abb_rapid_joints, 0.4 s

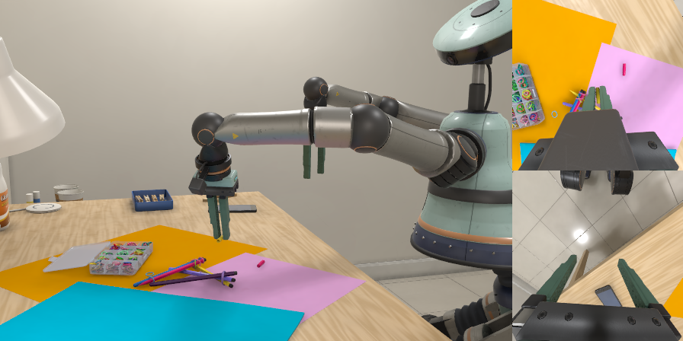R joints 102 2 -80 69 -82 104 -111, 453 29 124, 0 0 -100, 0 100 0, 80. L joints -38 113 25 59 131 -88 -94, 423 544 79, 8 -29 -95, -96 -28 0, 8. Torso joints 131. Camera -229 1531 417, 49 -85 -17, -87 -50 0
T_ROB_R: MoveAbsJ [102.1,1.9,-80.2,69.4,-82.0,103.6,-110.5], vmax, fine, tool0;
T_ROB_R: g_MoveTo 80.0;
T_ROB_L: MoveAbsJ [-38.1,113.4,25.1,59.0,131.1,-87.9,-93.5], vmax, fine, tool0;
T_ROB_L: g_MoveTo 7.6;
Set_torso [130.9];

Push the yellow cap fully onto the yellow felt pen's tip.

T_ROB_L: MoveAbsJ [-44.8,118.1,26.3,54.7,136.0,-81.1,-78.7], vmax, fine, tool0;
T_ROB_L: g_MoveTo 0.1;
